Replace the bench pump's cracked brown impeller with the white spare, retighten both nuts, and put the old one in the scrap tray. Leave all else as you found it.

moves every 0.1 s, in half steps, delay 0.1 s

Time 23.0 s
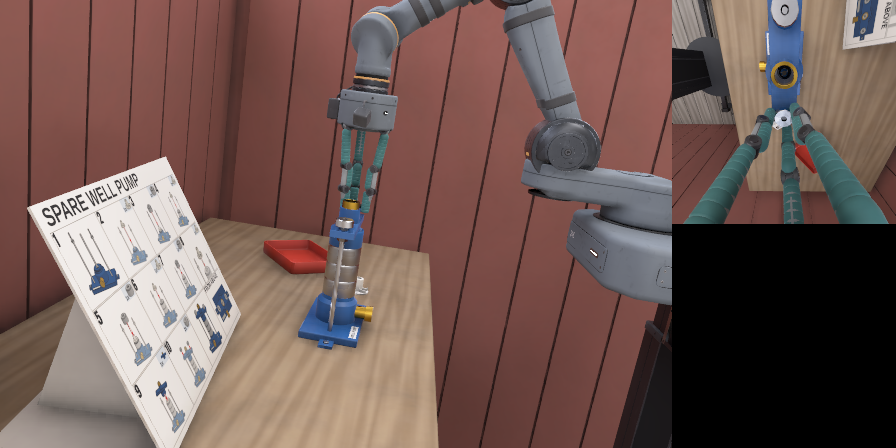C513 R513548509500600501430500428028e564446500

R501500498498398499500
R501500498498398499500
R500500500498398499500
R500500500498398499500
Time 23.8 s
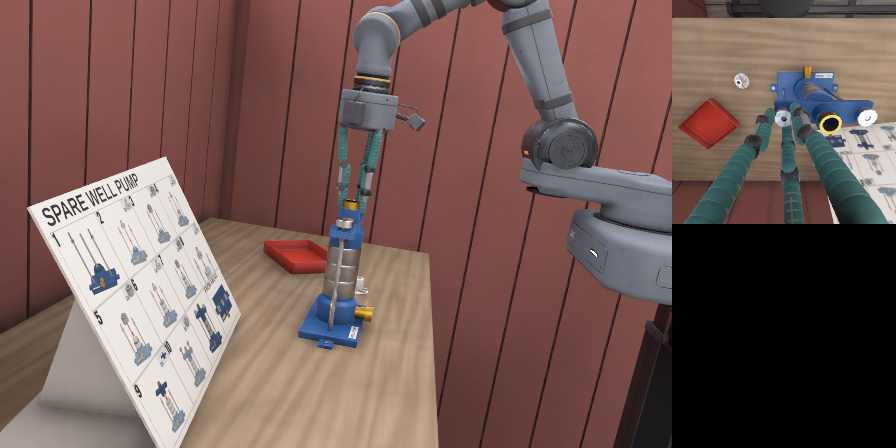C513 R513548509500600500572500430028e566446505

R500500500500396500500
R500500500500396500500
R500500500500398500500
R500500500500398500500
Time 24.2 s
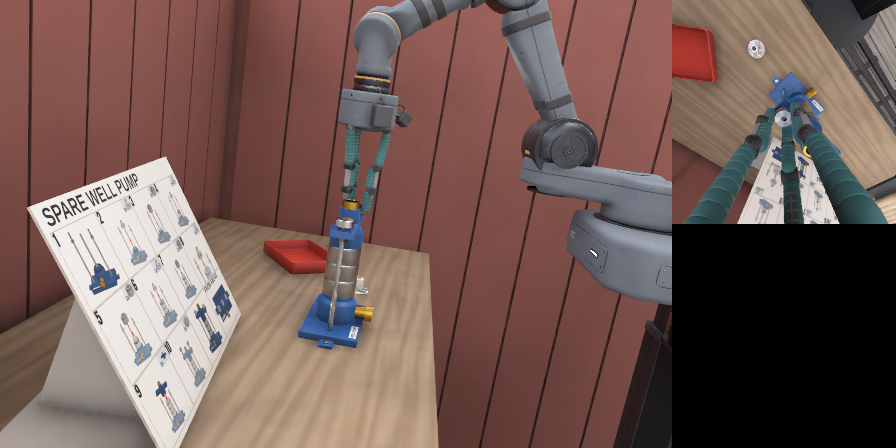C513 R513548509500600500600500501028e566447507

R500500500500396500500
R500500500500404500500
R501500498500442500500
R501500498500478500500
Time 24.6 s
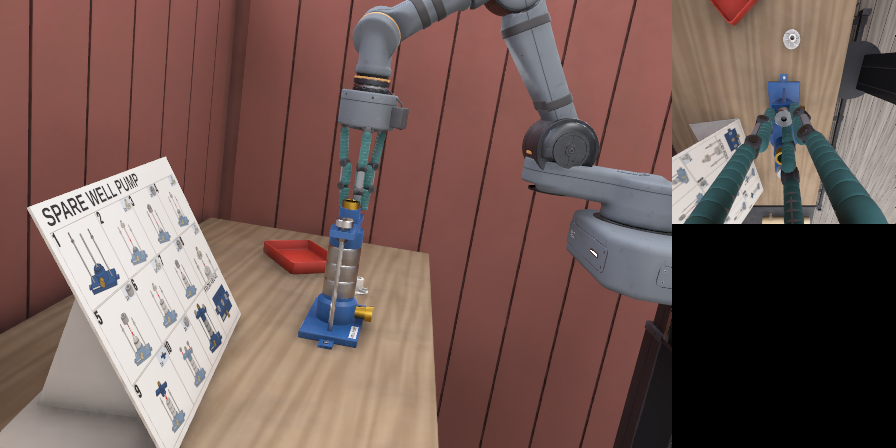C513 R513548509500600500575500567028e566447509

hold
hold
R500500500500504500510
R500500500500514500508
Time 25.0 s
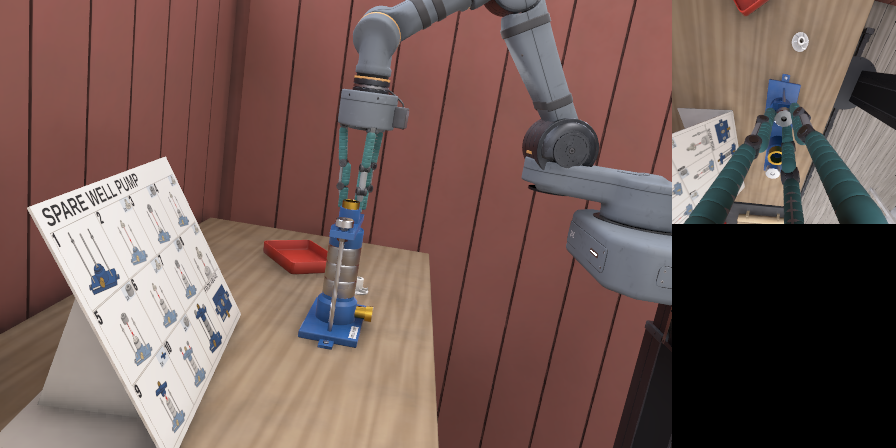C513 R513548509500600500572500570028e566447509

R500500500500548500500
R500500500500582500500
R500500500500598500500
R500500500500602500500
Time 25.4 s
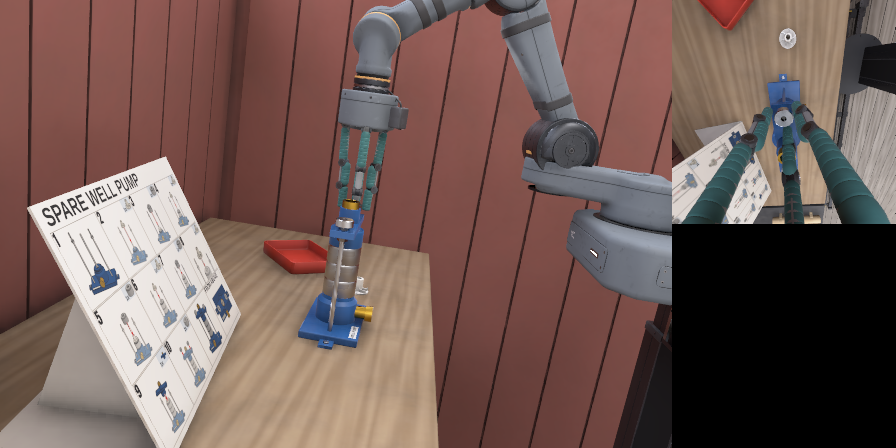C513 R513548509500600500595500532036e566447508

R500500500500602500500
R500500500500602500500
R500500500501602498500
R500500500501602498500
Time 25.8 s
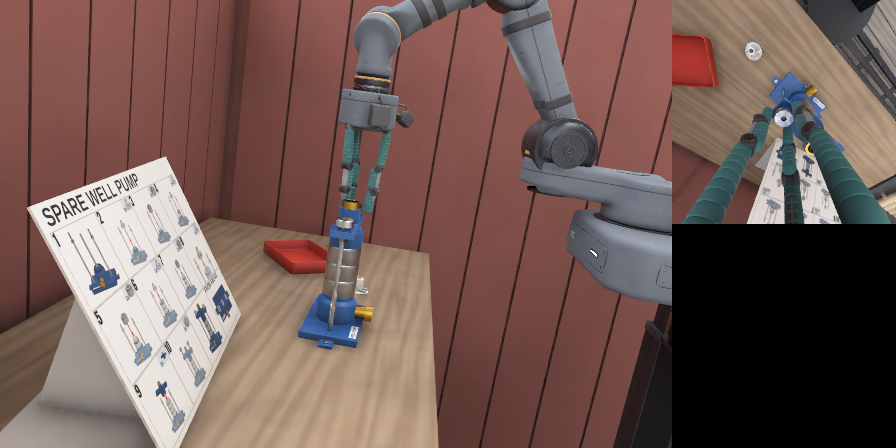C513 R513548509500600500585500448036e565446506

R500500500500602500500
R500500500500602500500
R500500500500602500500
R500500500500602500500
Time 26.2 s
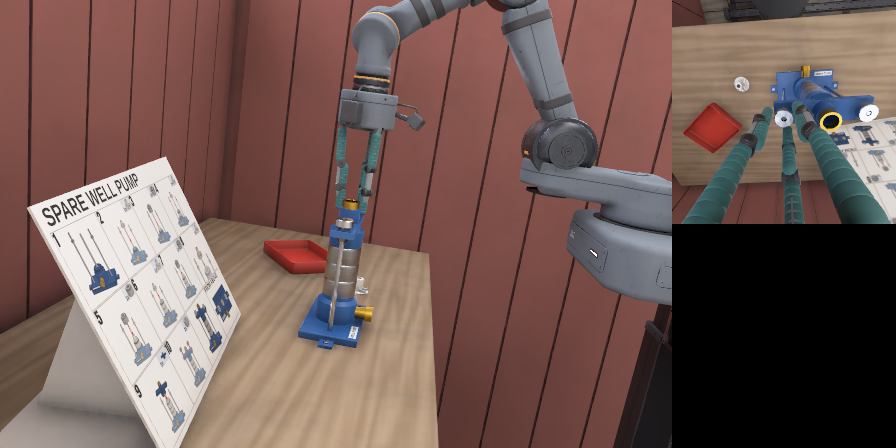C513 R513548509500600500524500403036e565446503

R500500500502602501500
R500500500502602501500
R500500500500600500500
R500500500500600500500
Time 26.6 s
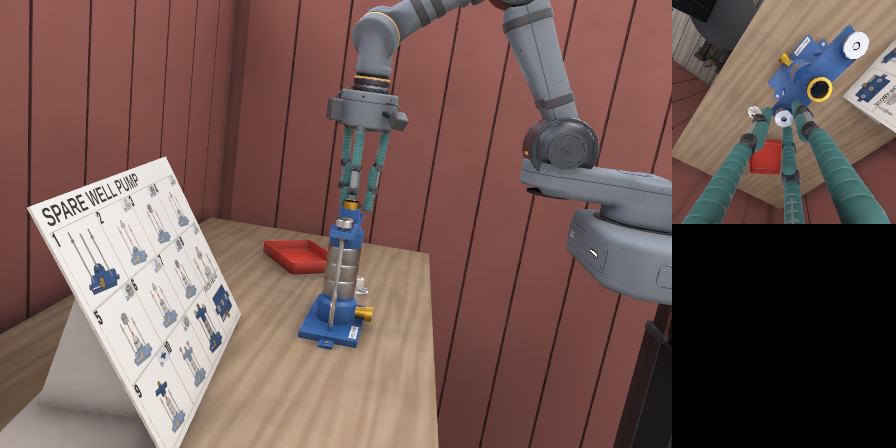C513 R513548509500600500457500410036e565446501

R500500500500600500500
R500500500500602500500
R500500500500602500500
R500500500501602498500
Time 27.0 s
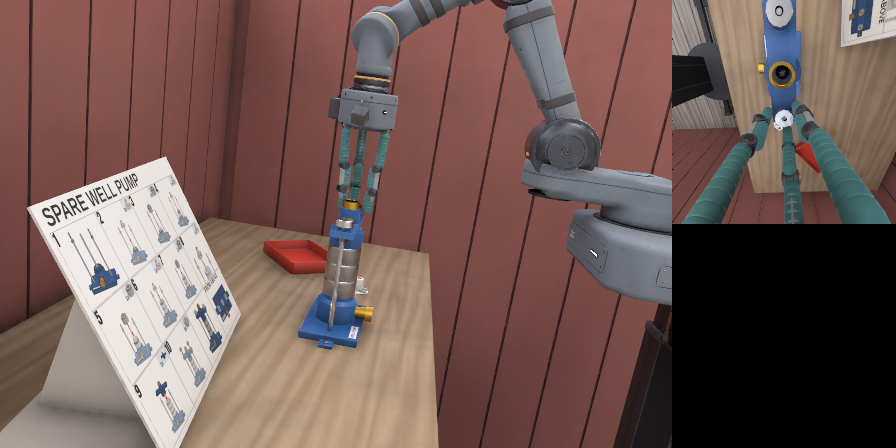C513 R513548509500600500406500465036e564446498

R498500499501600498500
R498500499502602501500
R500500500502602501500
R503500499500594500487
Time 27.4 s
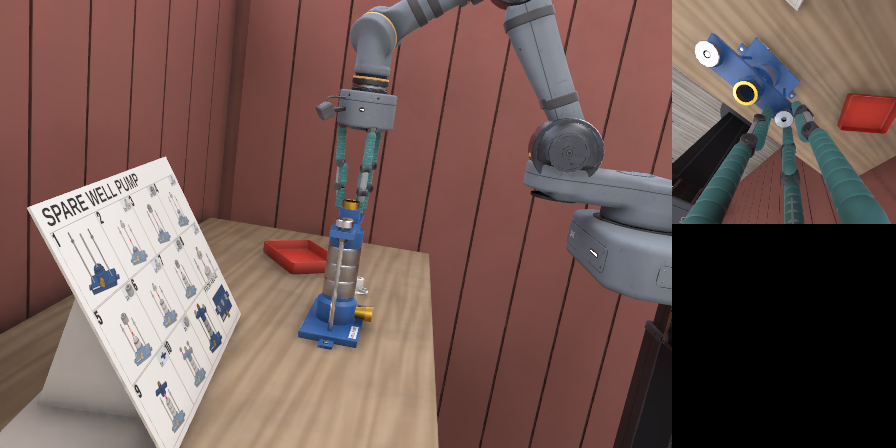C513 R513548509500600500409500541036e564446496

R500500500500562500500
R500500500501518498500
R500500500501462498500
R501500498500418500500
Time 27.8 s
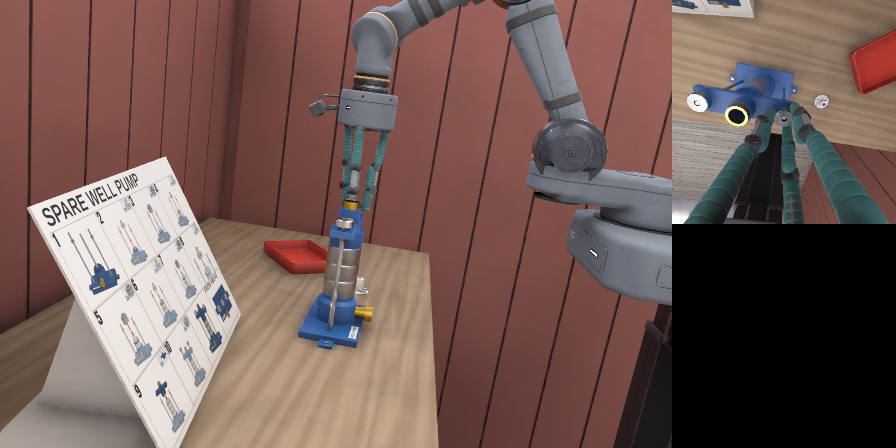C513 R513548509501600500426500567029e563447495

R501500498499400502500
R501500498500398500494
R501500498500398500500
R501500498500398500500
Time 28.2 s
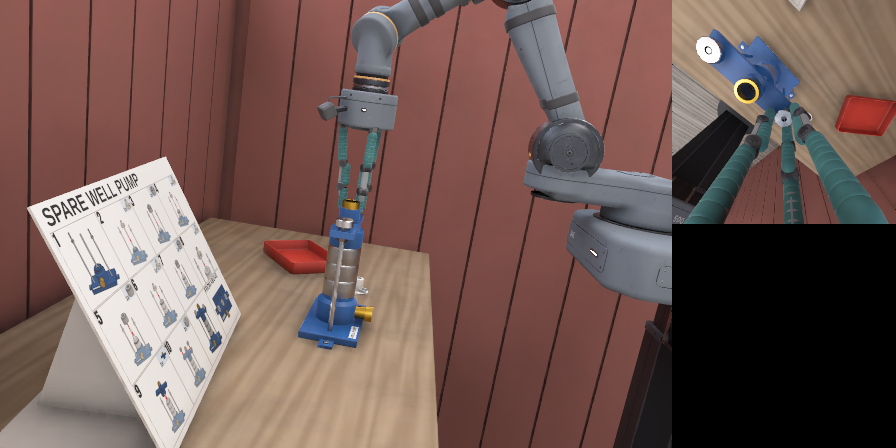C513 R513548509500600501400500499028e564446497

R501500498498396499500
R500500500498398499500
R501500498500396500500
R501500498500396500500
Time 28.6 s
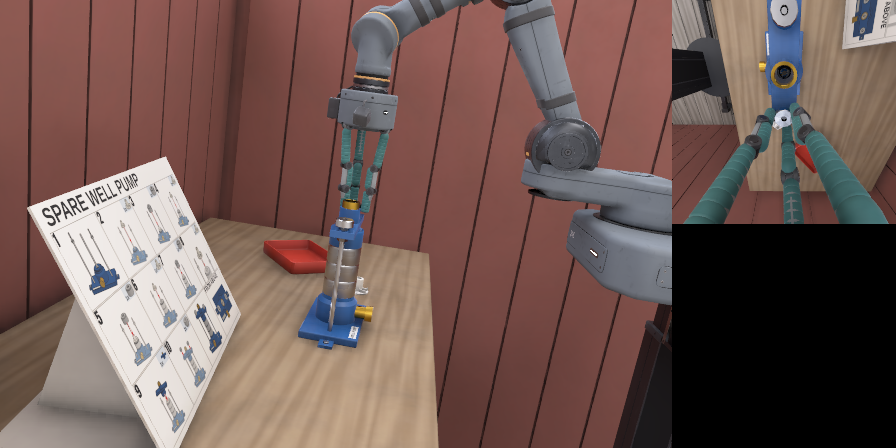C513 R513548509500600501430500428028e565446500

R501500498498398499500
R501500498498398499500
R501500498498398499500
R501500498498398499500
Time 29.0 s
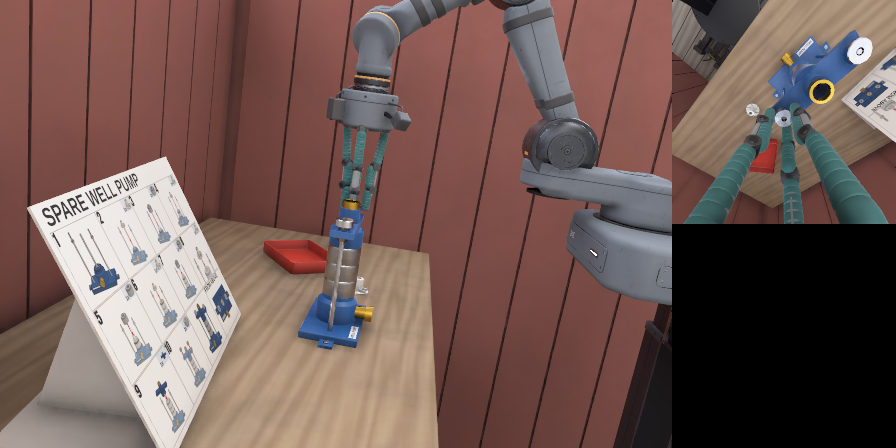C513 R513548509500600500501500400028e565446503

R501500498500396500500
R501500498500398500500
R501500498498398499500
R500500500500398500500
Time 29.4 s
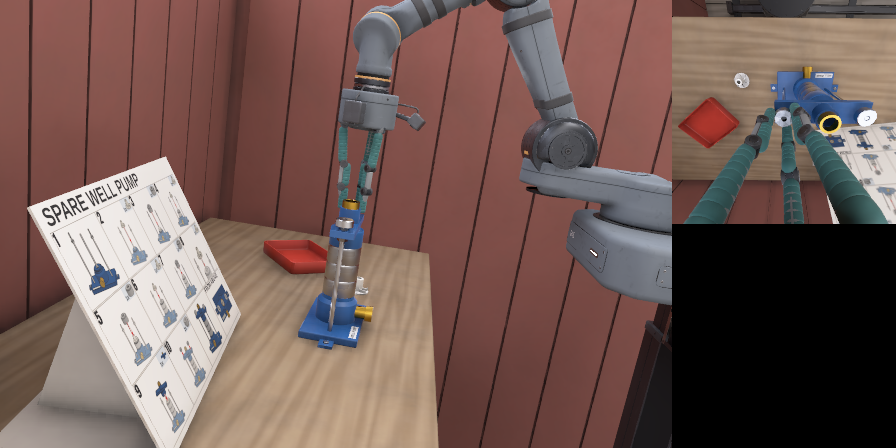C513 R513548509499600500572500430028e566446505

R501500498500398500500
R501500498500398500500
R501500498500396500500
R500498500501398498500
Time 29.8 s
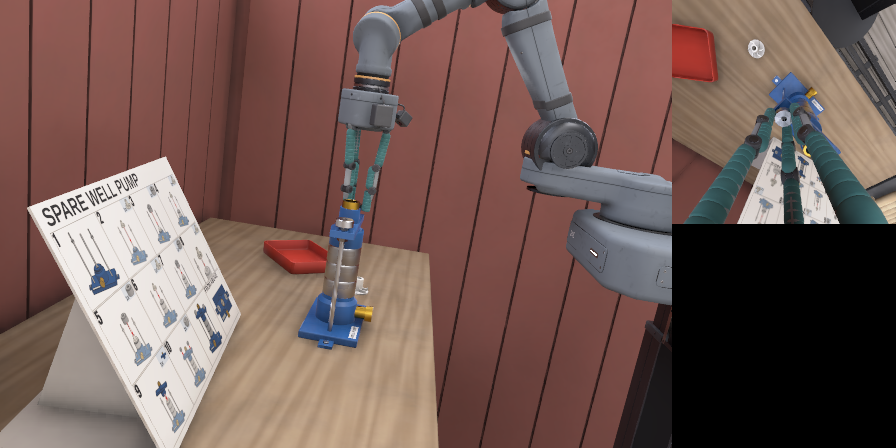C513 R513548509500600500600500501028e566447507

R500498500500398500500
R500496500500404500500
R501496498500440500500
hold
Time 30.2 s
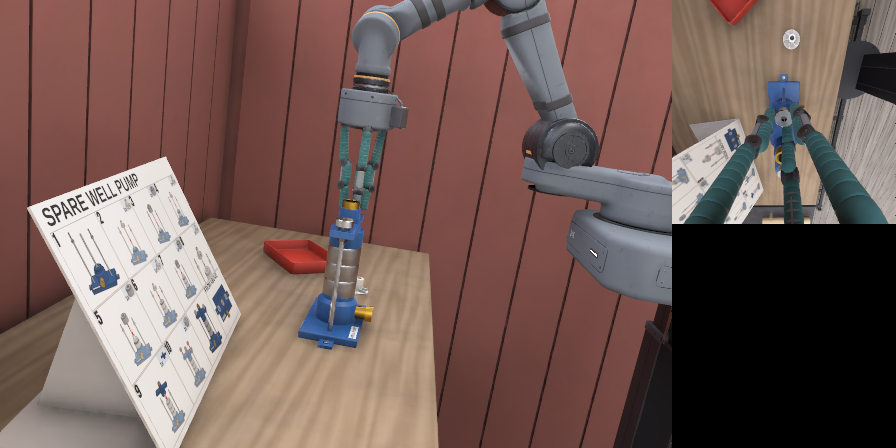C513 R513548509500600500574500567028e566447509

hold
hold
R500498500500504500510
R500500500500512500508
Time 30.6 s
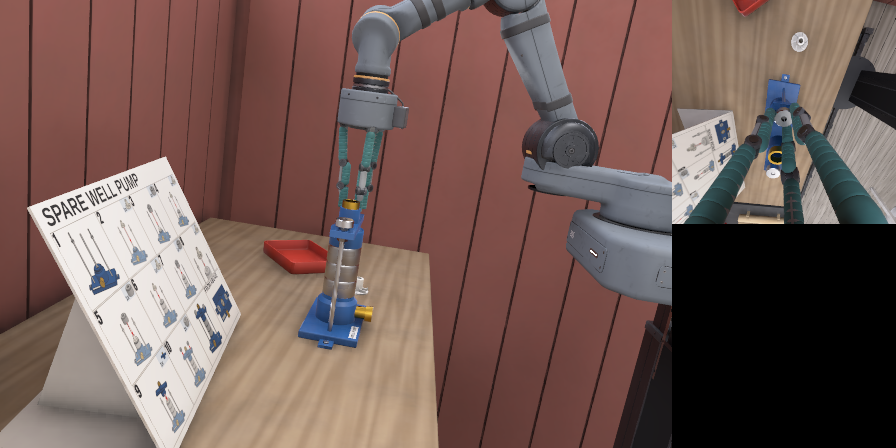C513 R513548509500600500572500569028e566447509

R500500500500546500500
R500502500500584500500
R500502500500598500500
R500500500500600500500
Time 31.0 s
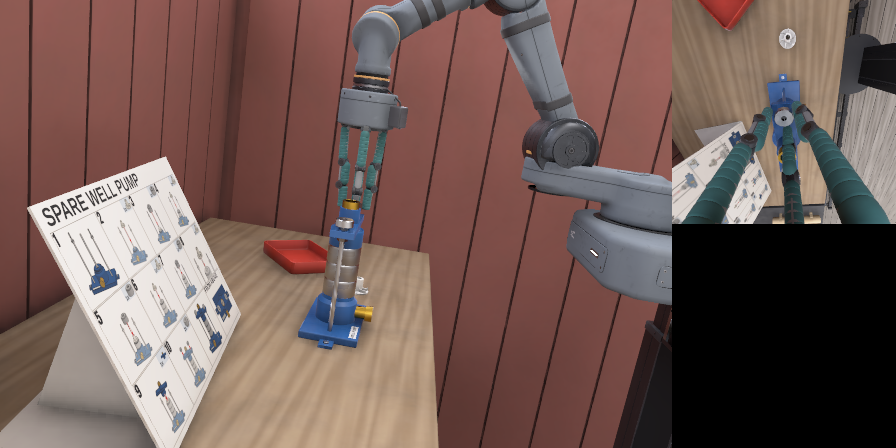C513 R513548509500600500595500531036e566447507

R502500501500602500500
R500500500500602500500
R500500500500600500500
R500500500500602500500
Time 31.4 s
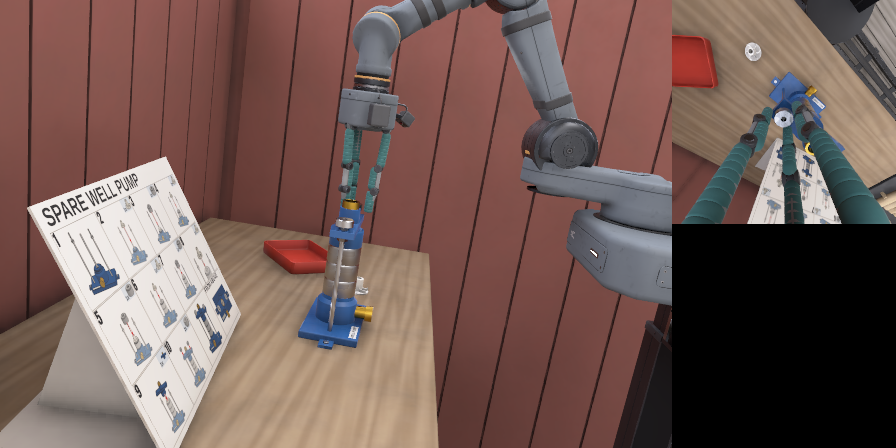C513 R513548509500600500590500456036e566446506

R500500500501602498500
R500500500501602498500
R500500500500600500500
R500500500502602501500
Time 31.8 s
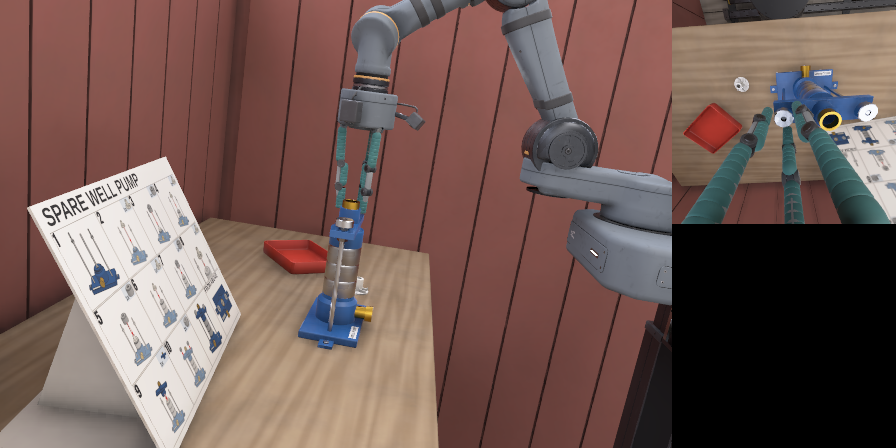C513 R513548509500600500524500403036e565446503

R500500500502602501500
R500500500500600500500
R500500500500602500500
R500500500500602500500
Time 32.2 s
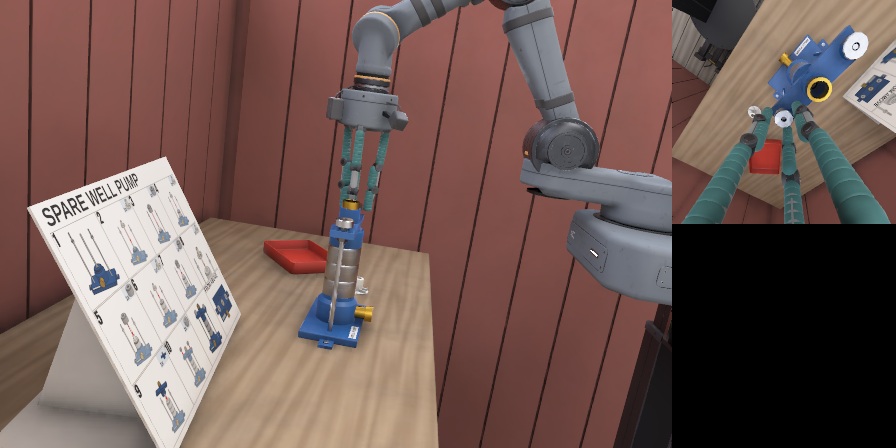C513 R513548509500600500458500409036e565446501

R500500500500600500500
R500500500500600500500
R500500500501602498500
R500500500501602498500
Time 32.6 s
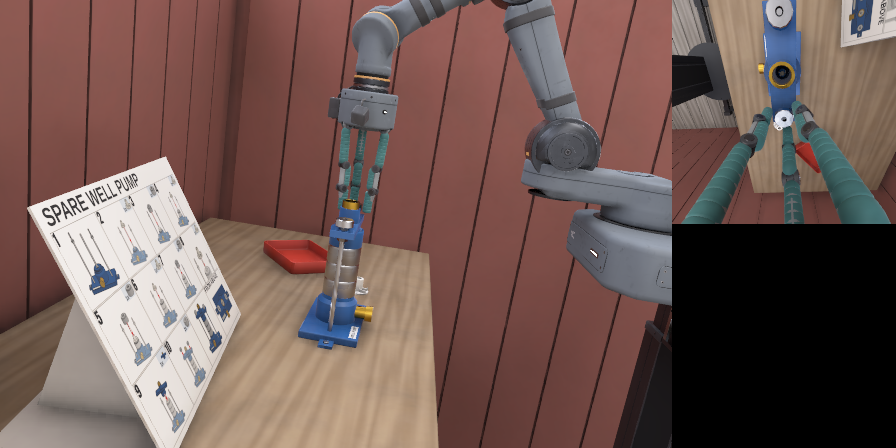C513 R513548509500600500406500465036e564446498

R500500500502600501500
R500500500502600501500
R501500498500602500500
R500500500500594500487
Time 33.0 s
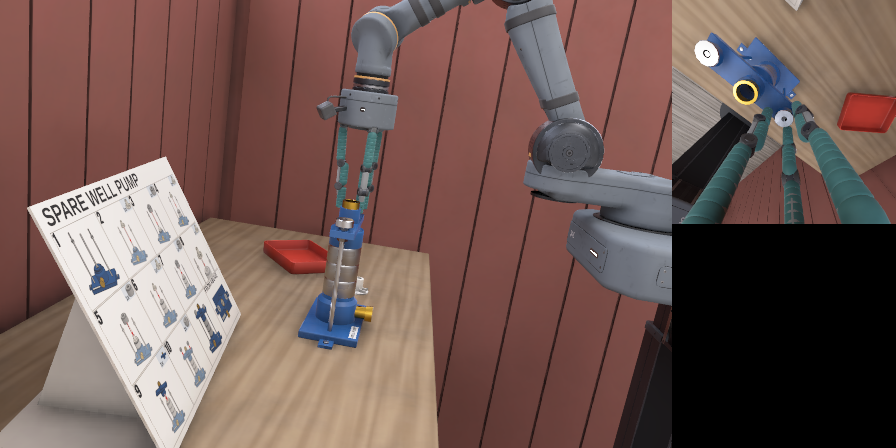C513 R513548509500600500409500541036e564446496

R500500500503562499500
R500500500503518499500
R500500500500460500500
R501500498498414499500
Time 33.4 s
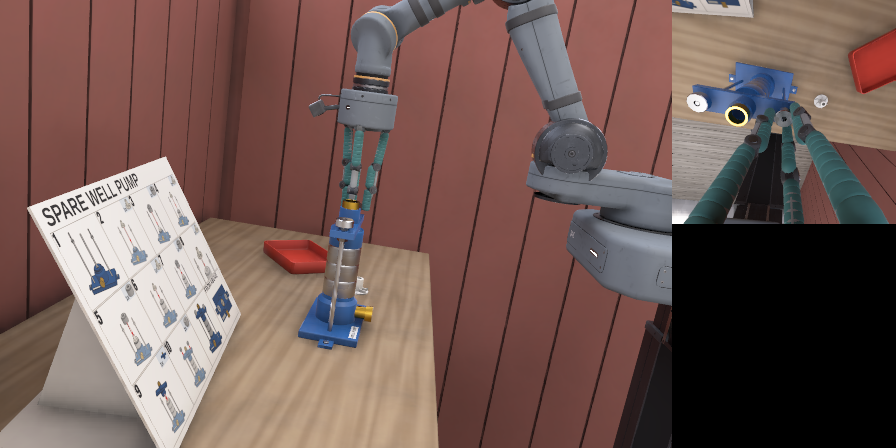C513 R513548509500600500426500567029e564446495

R501500498500394500500
R501500498500392500494
R500500500498392499500
R500500500498392499500
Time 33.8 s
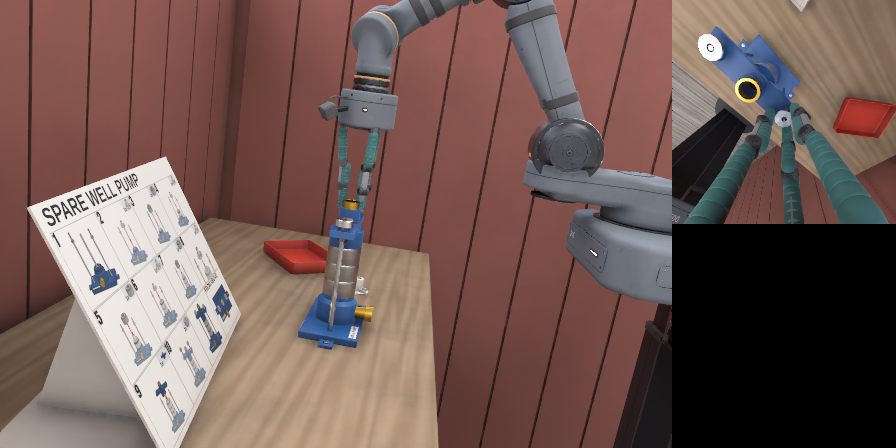C513 R513548509500600501400500495028e564446498

R500500500500394500500
R500500500500392500500
R500500500498392499500
R500500500498392499500
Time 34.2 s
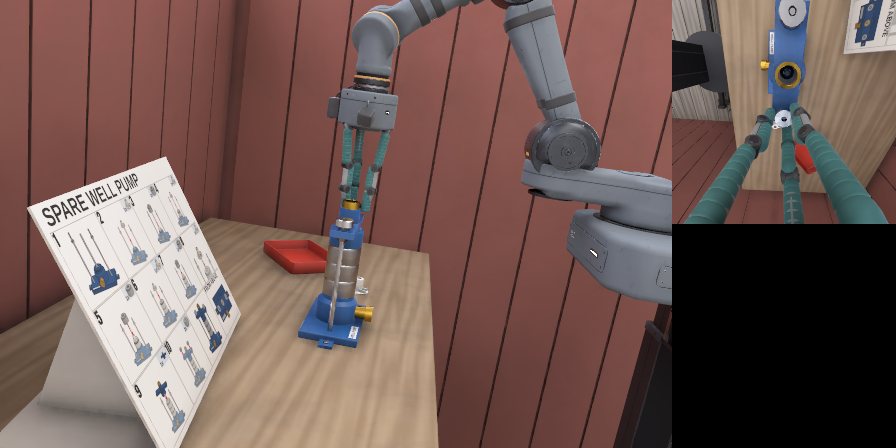C513 R513548509500600500436500423028e565446500

R500500500500392500500
R500500500500392500500
R500500500498390499500
R500500500500392500500
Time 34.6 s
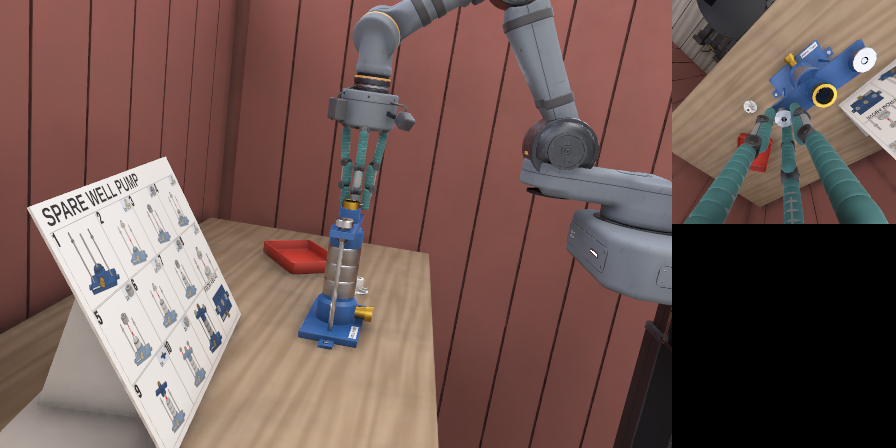C513 R513548509500600500513500401028e565446503

R500500500500392500500
R500500500500392500500
R500500500500392500500
R500500500500392500500
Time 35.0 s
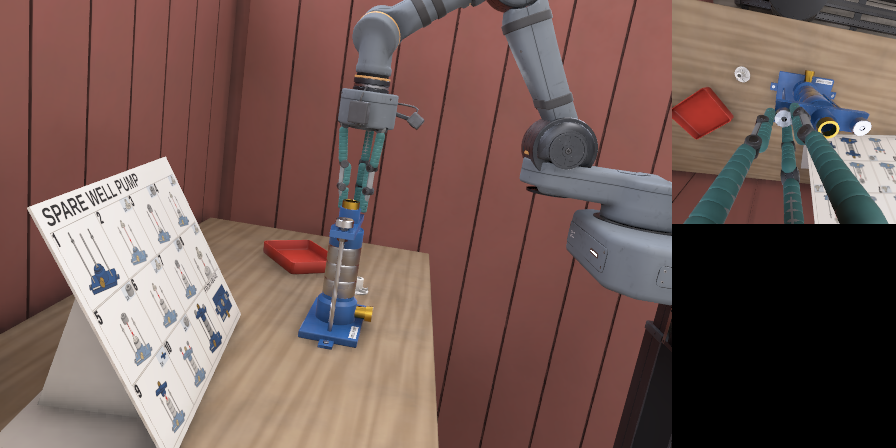C513 R513548509500600500582500442028e566446506

R501498498500392500500
R501498498500394500500
R500498500500392500500
R500496500500400500500
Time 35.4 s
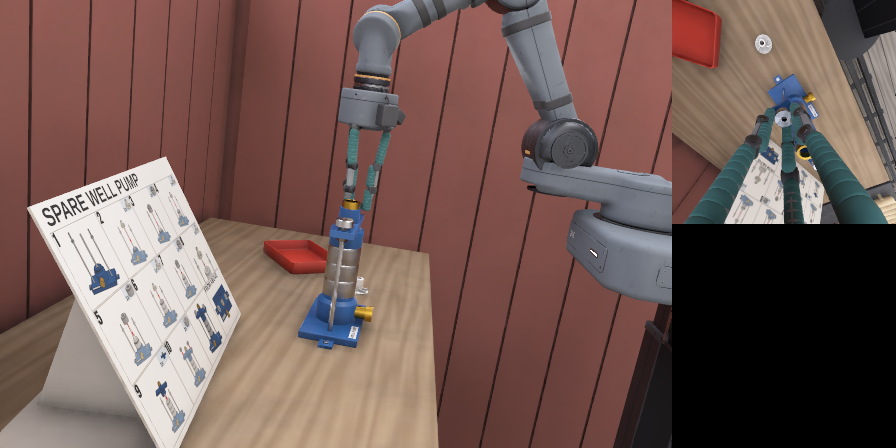C513 R513547509500600500598500521028e566447508

R500498500500438500500
R500500500500480500500
hold
hold
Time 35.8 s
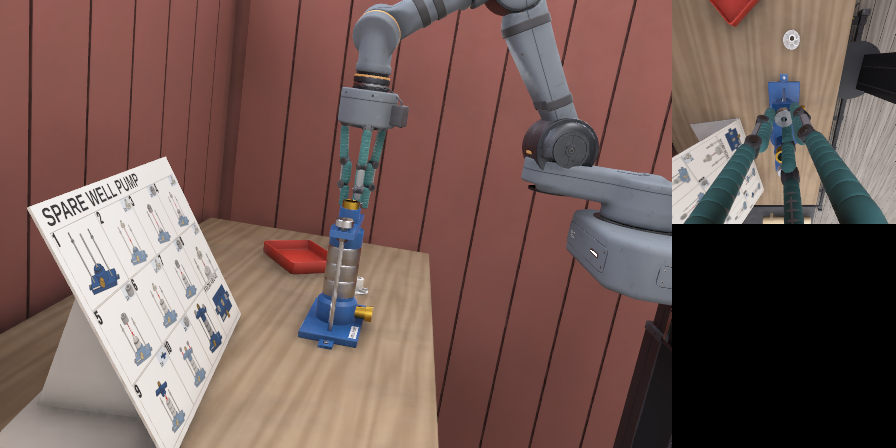C513 R513547509500600500583500556028e566447508

R500486500
R500472500500502500500
R504460502500510500500
R509454505500520500500
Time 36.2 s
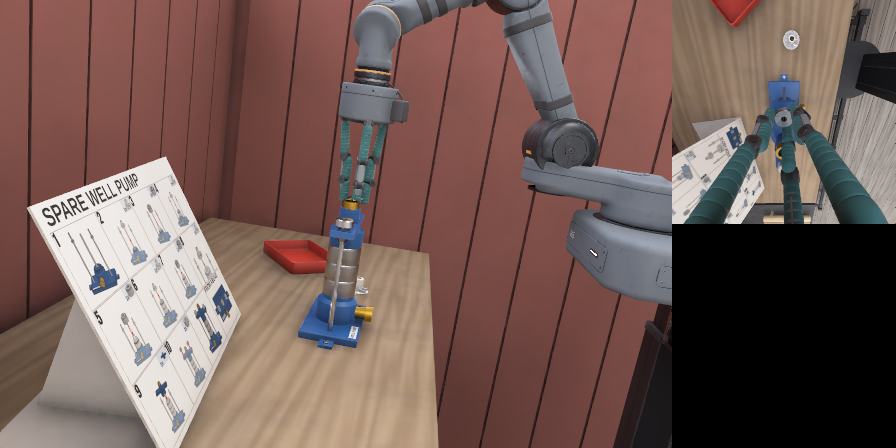C513 R513543509500600500584500554028e568446508

R522456514500528500500
R538464522501534498500
R553480532501536498500
R561498538498536499500
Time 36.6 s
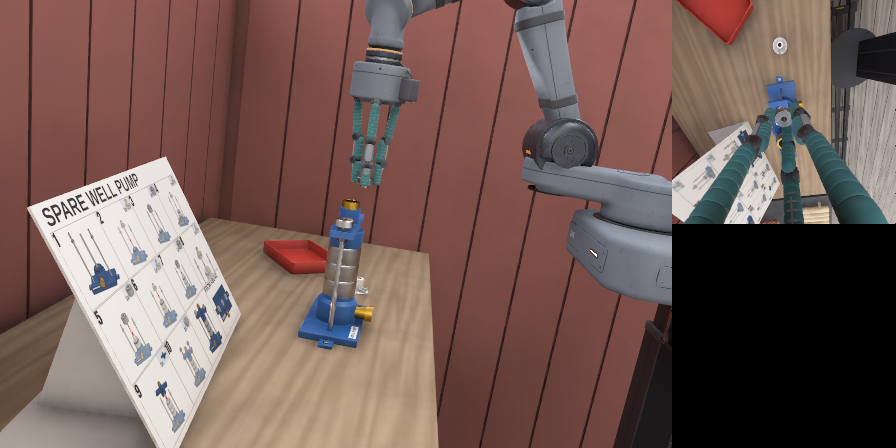C513 R519534513499600500594500534028e578442510

R562514536498536499500
R555524533501536498500
R546534528501536498500
R539542524501536498500
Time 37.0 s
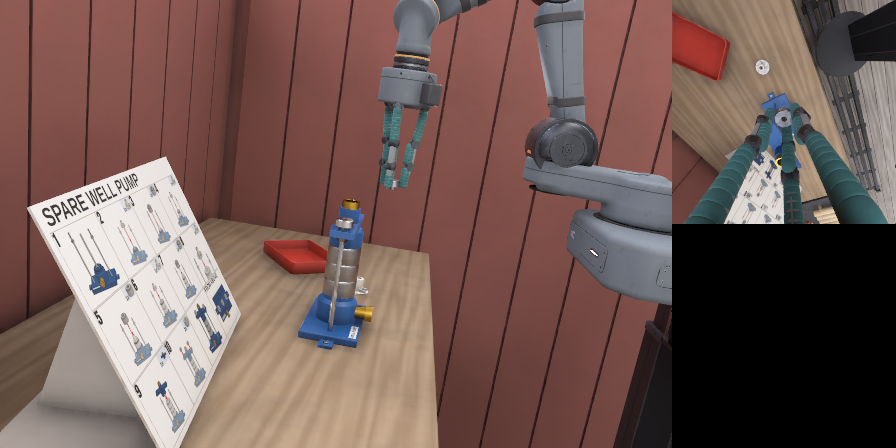C513 R532538520499600500600501507028e587440513

R535548520500536500500
R529552517500536500500
R524556514500536500500
R519562512500536500500
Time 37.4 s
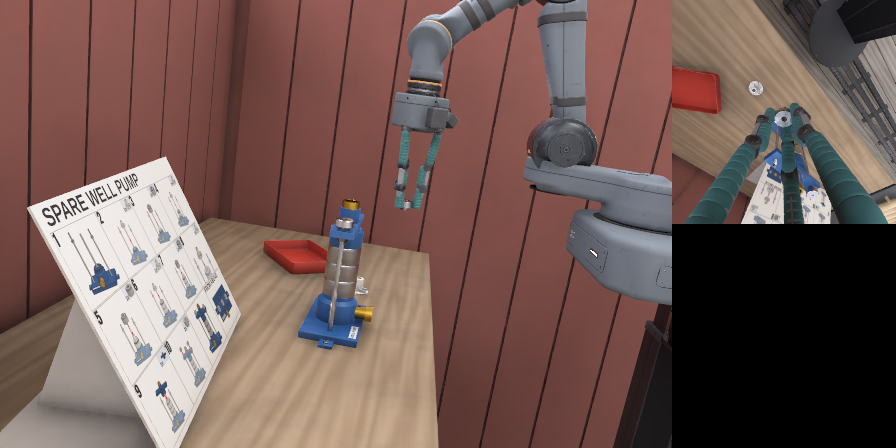C513 R540549525500600500598500479028e586441515

R516568508500536500500
R514572507500536500500
R511574505500536500500
R507576504502534501500
